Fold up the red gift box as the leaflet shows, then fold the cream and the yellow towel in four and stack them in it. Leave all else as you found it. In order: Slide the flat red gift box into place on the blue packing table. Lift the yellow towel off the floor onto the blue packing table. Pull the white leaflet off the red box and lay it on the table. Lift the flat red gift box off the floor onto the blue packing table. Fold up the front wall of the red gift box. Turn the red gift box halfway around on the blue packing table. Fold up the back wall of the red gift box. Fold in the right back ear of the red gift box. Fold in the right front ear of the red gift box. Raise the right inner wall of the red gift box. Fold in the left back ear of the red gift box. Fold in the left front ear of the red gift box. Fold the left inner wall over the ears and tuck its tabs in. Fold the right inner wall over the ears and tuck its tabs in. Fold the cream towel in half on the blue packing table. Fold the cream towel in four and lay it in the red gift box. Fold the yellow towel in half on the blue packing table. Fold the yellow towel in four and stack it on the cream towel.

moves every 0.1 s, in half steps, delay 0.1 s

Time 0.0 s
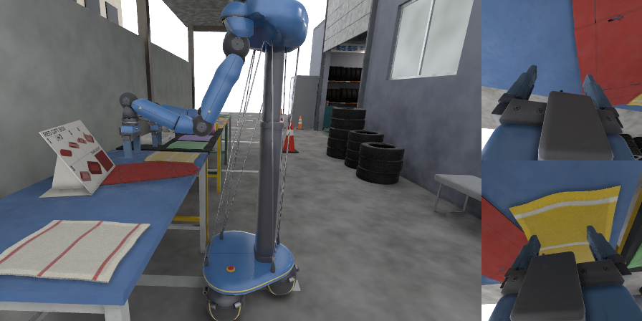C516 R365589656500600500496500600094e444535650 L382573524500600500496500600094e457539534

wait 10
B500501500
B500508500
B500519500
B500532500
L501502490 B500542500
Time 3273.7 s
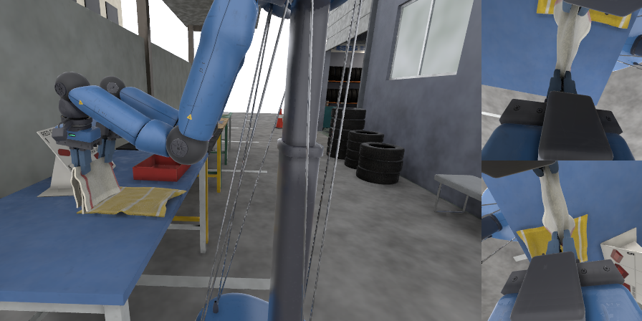C516 R392560452486598486401487505010e468532490 L391560424488598515599513495009e471532401

B500457501
B500453501
B500450500
B500446500
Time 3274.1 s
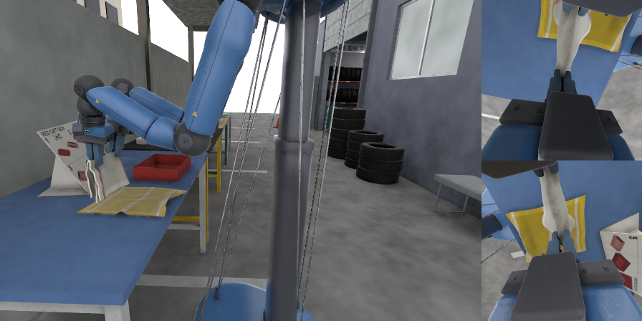C516 R391560472486598486401487505010e467532511 L390560445488598515599513495009e470532422

B500444500
B500441500
B500440500
B500438501
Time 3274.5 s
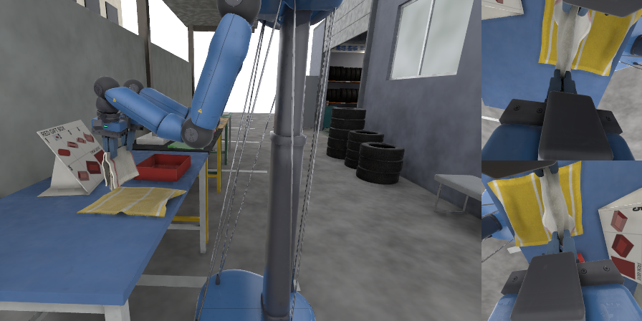C516 R390560498486598486401487505010e466532537 L389560471488598515599513495009e469532447

B499437500
B499436500
B500437500
B500438501
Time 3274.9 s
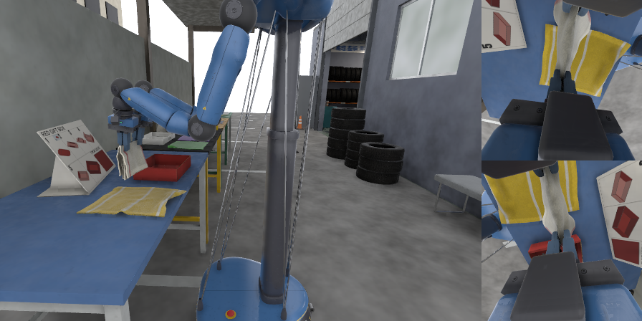C516 R389560527486598486401486505010e464532565 L388560499487598515599513495009e468532475

B500439500
B500440500
B500442500
B500445501
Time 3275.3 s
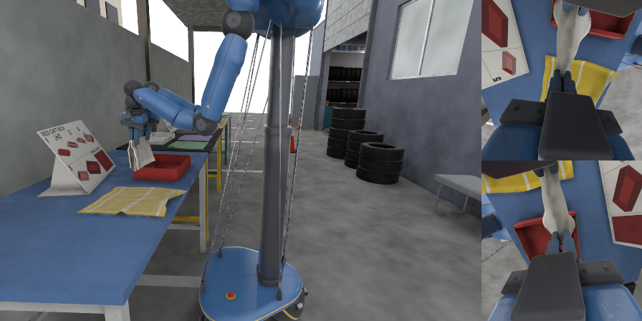C516 R387560553486598486401487504010e463532592 L386560526488598515599513495009e467532502

B500448500
B500452500
B500456500
B500460500
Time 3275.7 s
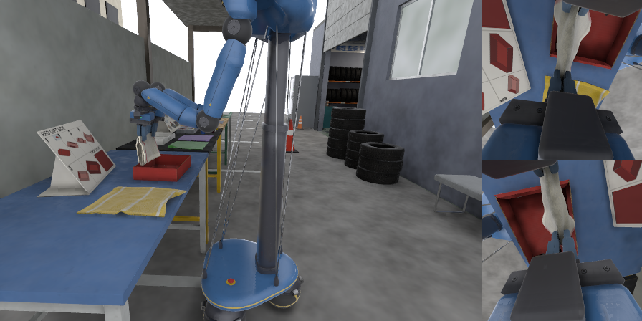C516 R387560575486598486401487504010e462532613 L386560548487598515599513496009e466532524

B500464500
B500469501
B500474500
B500479500
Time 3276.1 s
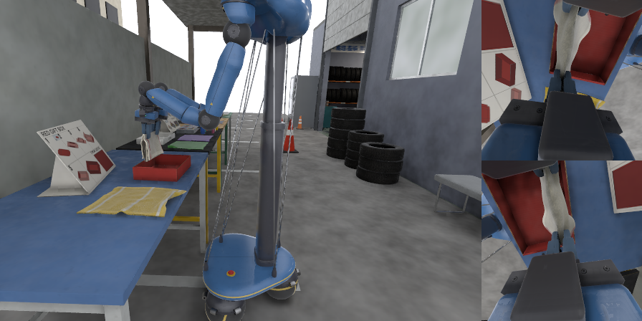C516 R386560589486598486401487504010e462532627 L385560562487598515599513496009e465532538

B500485500
B500491500
hold
hold
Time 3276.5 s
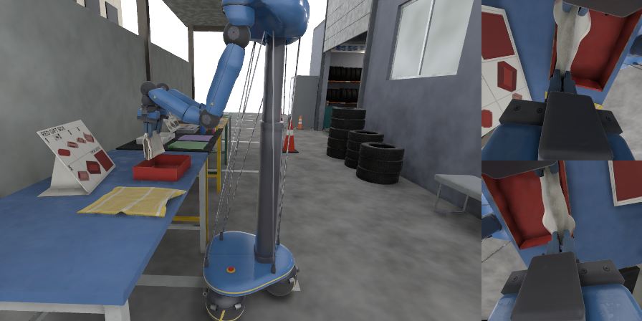C516 R386560594486598486401487504010e461532632 L385560566487598515599513496009e465532542

hold
hold
hold
hold
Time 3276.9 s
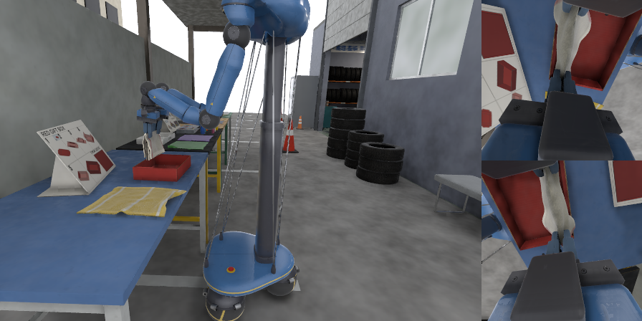C516 R386560593486598486401487504010e461532632 L385560565487598515599513496009e465532542

hold
hold
hold
R499502498500500504500 L499502498500500504500
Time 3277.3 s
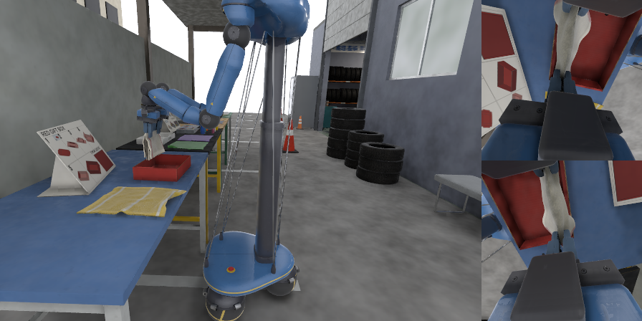C516 R386560593486598486401487504010e461532632 L385560566487598515599513496009e465532542

R500506500500500507500 L500506500500500507500
R500510500500500512500 L500510500500500512500
R498512501501500516500 L497512499501498516500
R497514499501500521500 L496514498501498521500
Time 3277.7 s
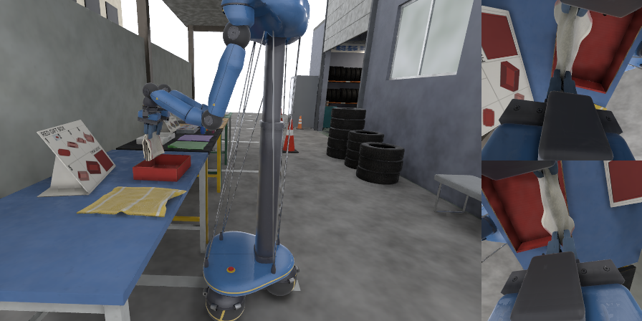C516 R385562593478597486402479504010e466534633 L384562566480597516598521496009e469534542

R497516499503500524500 L496516498499500524500
R496518500502500525500 L496518498500500526500
R496518500502500525500 L494520499500498526500
R496520500502500525500 L494520499500498526500
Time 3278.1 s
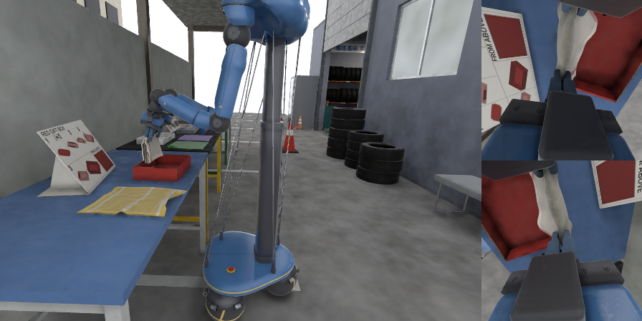C516 R384565593464592487407464504009e472535635 L384565566465592516593536496009e477536540

R496520500501500528500 L494518499500500526500
R496520500501500528500 L494520499500500526500
R497522499502500525500 L496522498500500526500
R497524499502500525500 L496522498500500526500
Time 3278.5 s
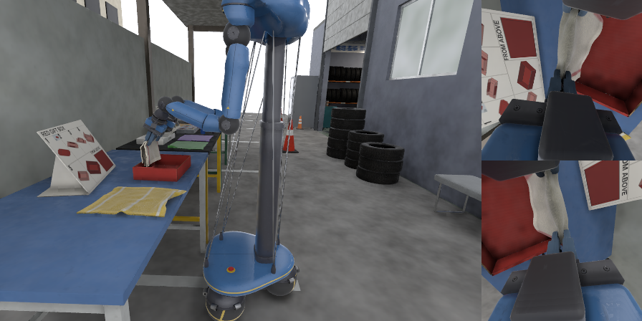C516 R383570593446583488416446503009e482537640 L382570566447583516584554496009e490537538

R496524500500502526500 L494524499502500525500
R496520500501502523500 L494522499501500523500
R496516500500500519500 L497518499500500519500
R498514501500500514500 L499512498500500514500
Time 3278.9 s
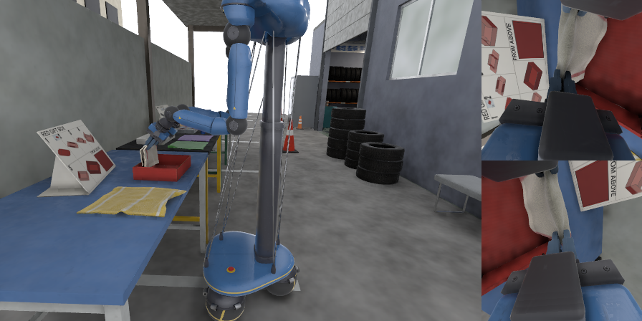C516 R382574593433573489426433503009e488537644 L381575566434573517574567497009e497537536

R500510500501500509500 L499508498500500512500
R500506500502500506500
hold
L500502500
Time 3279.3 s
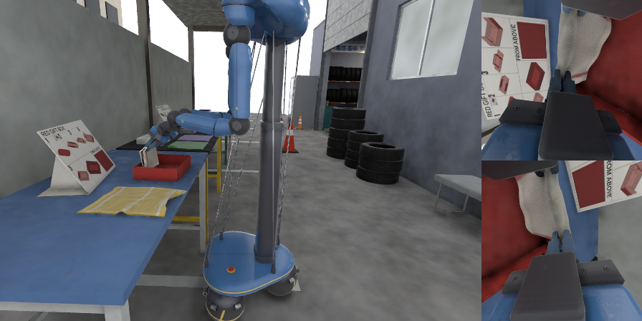C516 R382576593429570489429429502009e489537645 L381576566431570517571570497009e499537535

hold
hold
hold
hold
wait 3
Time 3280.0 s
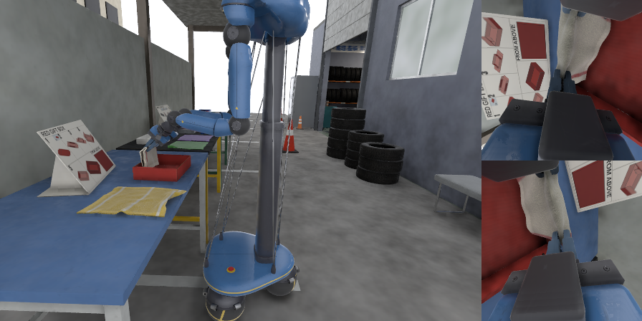C516 R382576593429570489429429503009e489537645 L381576566431570517571570497009e499537535

R500498500500500500500
hold
R498500501 L499500498
R497502502 L494500499
R492502503 L490500499
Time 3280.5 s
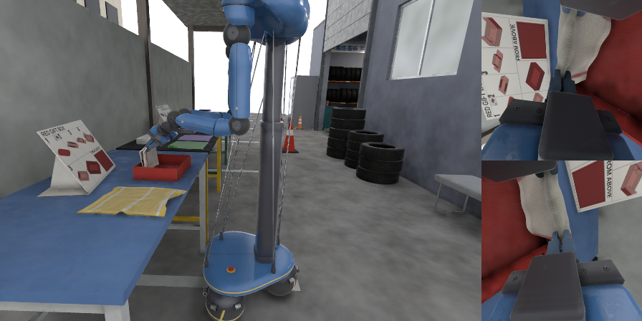C516 R382576593430570489429429503009e489537644 L381576566431570517571570497009e499537535

R487502501 L488502500
R484504501 L486504500499498503500
R482506502499500503500 L480504498
R481504503 L478504499499500503500
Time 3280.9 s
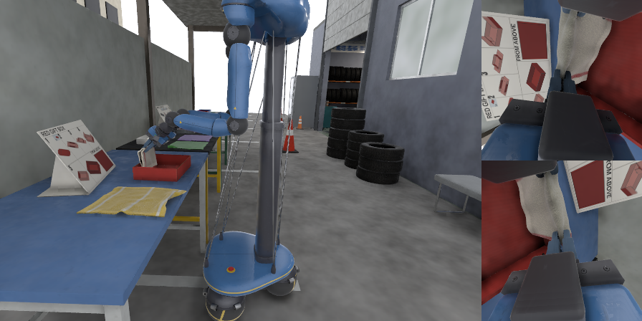C516 R378577593429570488430429503009e487537643 L377577566430570517570571497009e496537536

R482502502 L481502500
R487502501501502502500 L486502500
R489502502 L490502499
R494502502501500502500 L494502499501500502500
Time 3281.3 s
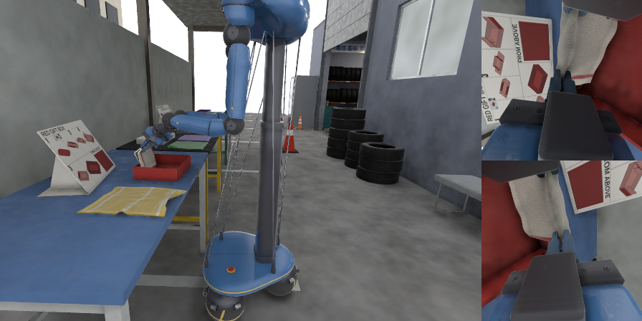C516 R375578593429569489430428503009e485537642 L374578566430569517570571497009e493537537

hold
hold
R500498500
hold
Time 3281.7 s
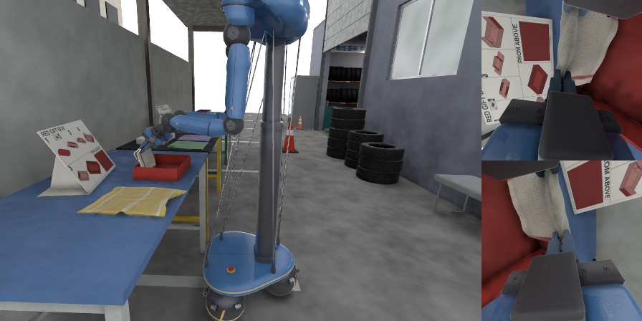C516 R375578593428569489430428503009e485537642 L373578566430569517570572497009e492537537

hold
R503500501 L504500500
R507502500 L509502499
R514504500 L513504499
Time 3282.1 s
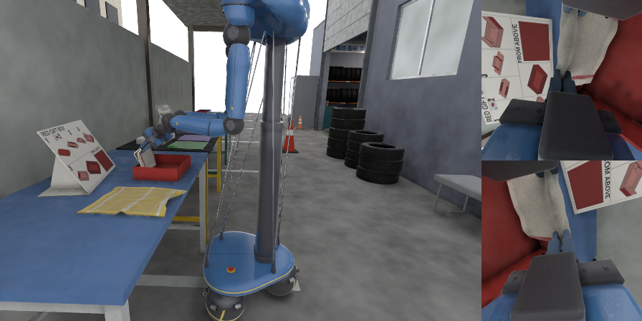C516 R375578593429569489430428503009e485537642 L374578566430569517570572497009e493537537

R519506500 L519506500
R524510501 L523510499
R526514500500500500500 L528514499499500498500
R528516499501500497500 L529516498
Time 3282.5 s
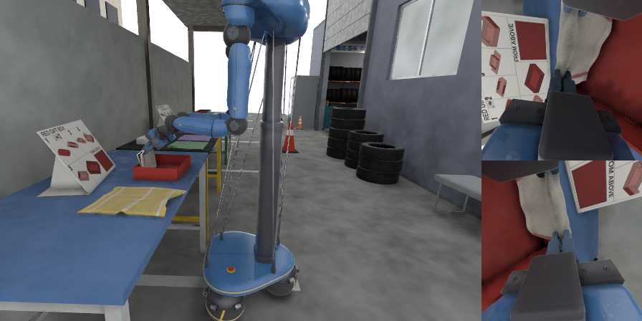C516 R380580593428569489430428503009e489537644 L379581566430570517570571497009e498537536

R529518501500500496500 L529516498501500497500
R529520501501500494500 L528518499500500496500
R528522499500500493500 L527520497498500494500
R528522499499500491500 L527524497499500491500
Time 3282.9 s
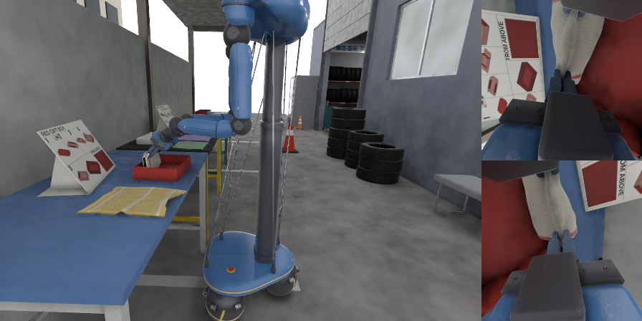C516 R386585593432572489427431503009e491537646 L385585565433572517573569497009e502537534

R526524500499500491500 L528524499499500491500
R526524500501500490500 L526522500499500491500
R526524500501500490500 L527524497501500490500
R526522500501500490500 L527524497500500488500
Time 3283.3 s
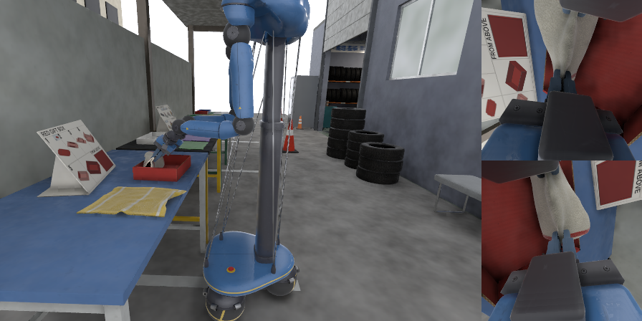C516 R391589593436576488423436503009e493537647 L390589565437576517577564497008e504537534

R529522501500500488500 L528522499500500488500
R531522500499502487500 L529520498499500487500
R531522500500502488500 L529520498499500487500
R529520501500500488500 L529520498500500488500
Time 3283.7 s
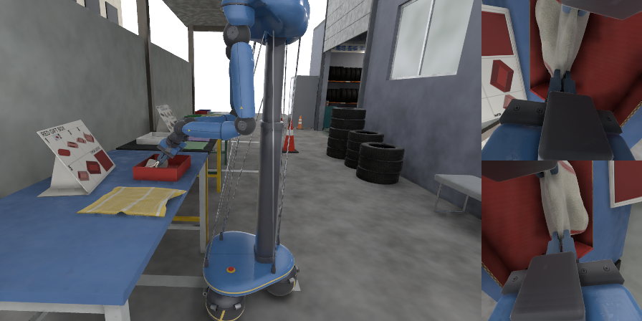C516 R399595592443582488418443504009e494537648 L397595565445582516583556496008e506536533

R529520501500500486500 L529520498500500488500
R531520500500500486500 L529520498499500487500
R531518500500500488500 L531518497499500487500
R531518500500500488500 L532518499499500487500
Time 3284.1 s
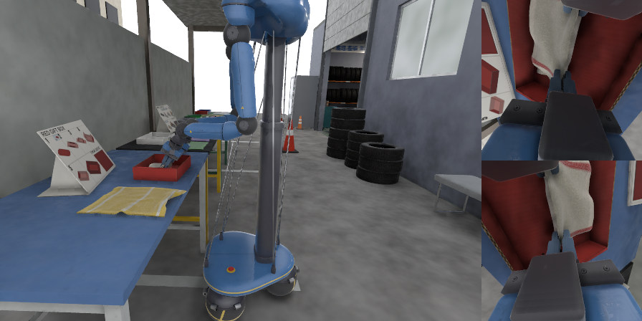C516 R405599592451586488413451504009e495537649 L404599564453587516587549496008e508536533

R531518500500500488500 L532518499500500488500
R529516501500500488500 L528516499500500488500
R524514501501500490500 L523512499499500491500
R519510500502500492500 L518510498498500494500
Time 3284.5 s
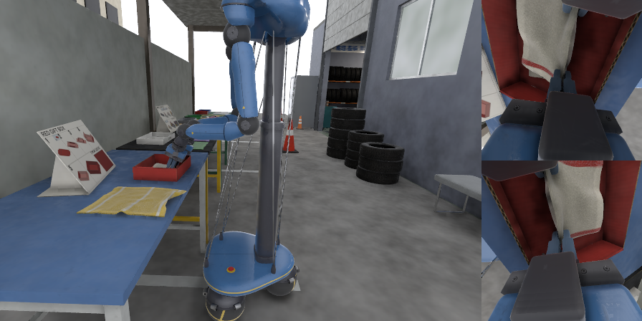C516 R411603592458590487409458504008e496537650 L410603564459590516591542496008e509536532

R514508500 L513508499498500494500
R508506502500500496500 L509504499
hold
hold
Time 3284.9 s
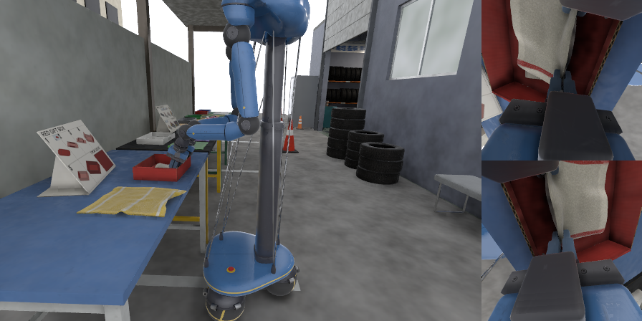C516 R413604592460591487408460504009e496537651 L412604564461591516592540496008e510536532

R500500500500500500500
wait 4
R501500502502500499515 L500500500502498499516
hold
L501500497499500498500
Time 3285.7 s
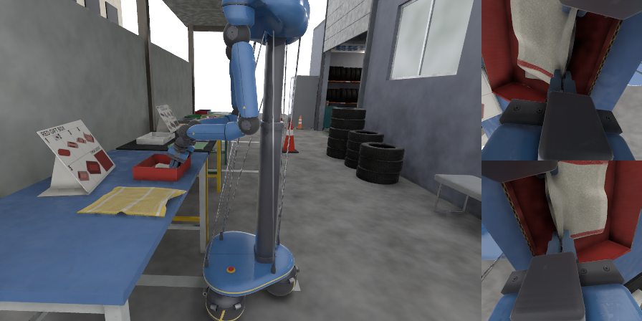C516 R413604592460591487408460503008e496537651 L412604564461591516592540497008e510536532

R500502500
hold
hold
hold
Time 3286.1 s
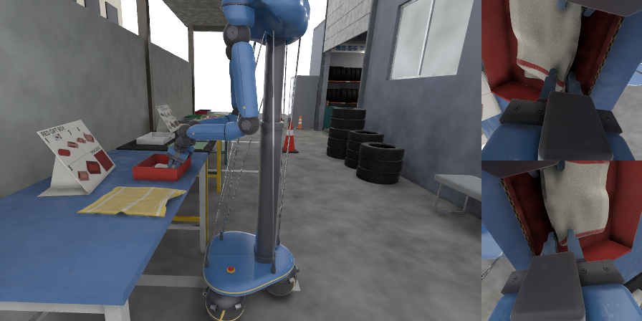C516 R413604592460591488408460503024e496537651 L412604564462591515592539496024e510536532

hold
R503496501499500498500 L503498501
R510494501500500496500 L508494502501500497500
R514490500500500493500 L513488501500500493500
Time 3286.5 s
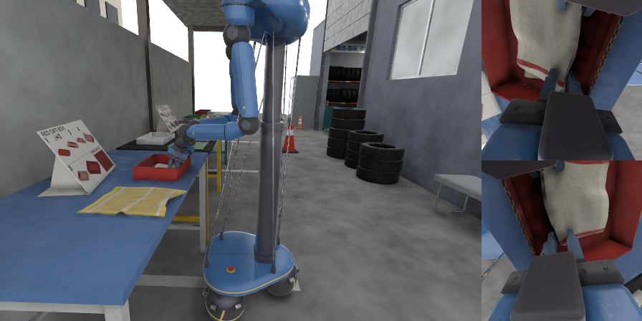C516 R414603592461591487408461504024e496537651 L412604564462591515592539496024e510536532

R513484499501500487500 L513482499499500487500
R512476500500500481500 L512474500498500482500
R509466499499500479500 L509468499499500479500
R503456501499500477500 L502456499499500477500
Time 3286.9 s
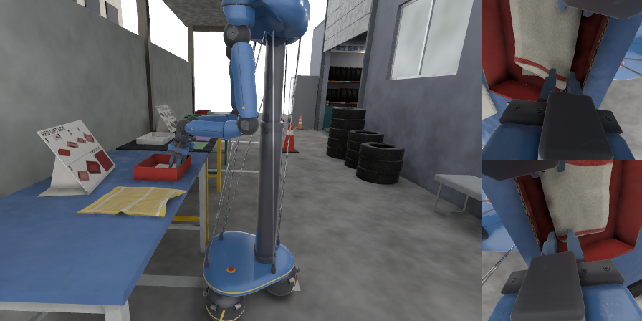C516 R417598592473595487404473504023e495537649 L416598564474596515596526496024e507536533

R494440502499500477500 L494438502499500477500
R477428501499502479500 L478428502499500479500
R455424500501502483500 L456424502500500481500
R442428501501500487500 L442428501500500486500
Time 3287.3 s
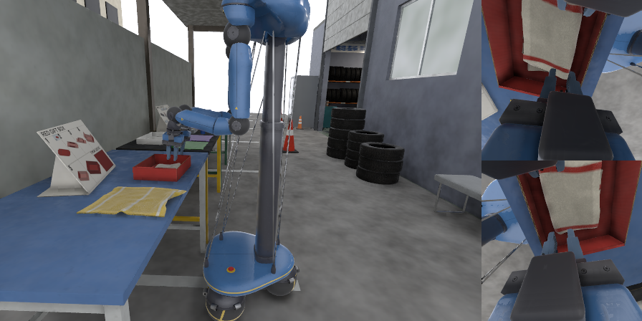C516 R413585592487598487401487504023e489537644 L412585564488598514599513496024e499537535

R440442502499500491500 L439444501499500491500
R456464502 L456462502
R481484500 L482482502
hold
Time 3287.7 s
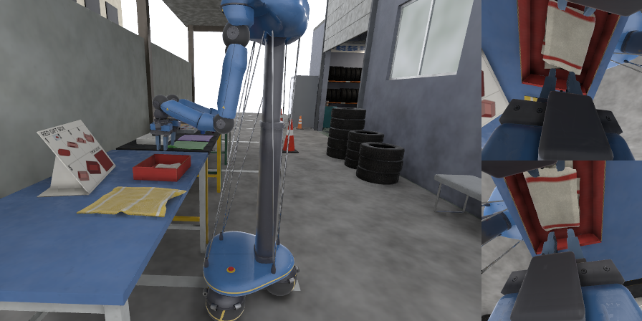C516 R402575592492599486400493504023e475536637 L401575565494599514600507496024e481536539

hold
hold
hold
hold
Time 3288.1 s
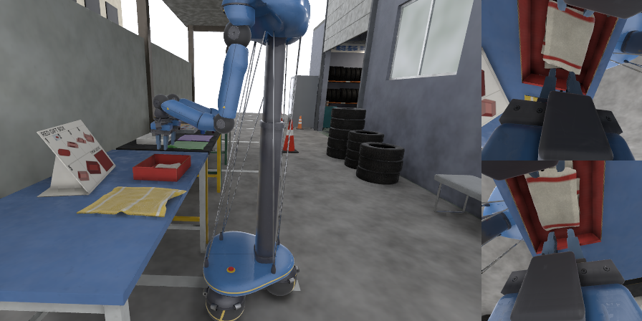C516 R403574592492599486400492504023e476536637 L402574565493599514600507496024e481536539

R496502500 L496502500
hold
L500500500
hold
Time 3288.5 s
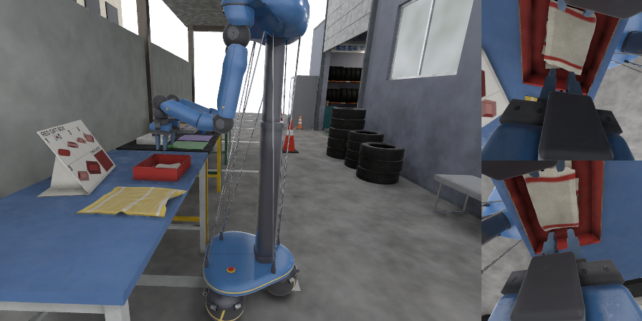C516 R402575592492599486400493504023e475536637 L401575565493599514600507496024e481536540

hold
R499502506502500499540 L494506502499500498476
R498506511503500498540 L486512504
R497510518502500496540 L478518507496500498500
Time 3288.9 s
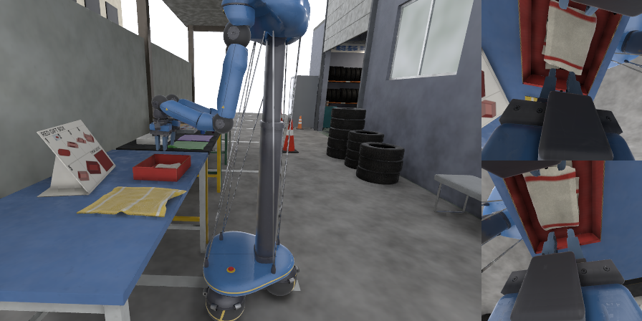C516 R402575594493599487400493504023e475536637 L400576565494599514600506496024e479536540

R498512523502500496540 L474524507496500498500
R498514530505500497540 L466528510493500497500
R496518535505500497540 L460534511492500495500
R497520537504500495529 L458536512493500497500
